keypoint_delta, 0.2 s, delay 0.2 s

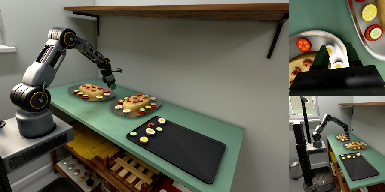R -211 401 1129, 27 94 21, 60 0 -80, 44. Base. Camera 495, 3 38 93, 100 -8 0

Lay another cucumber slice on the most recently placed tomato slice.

R572500417520500492497500478 B500500500
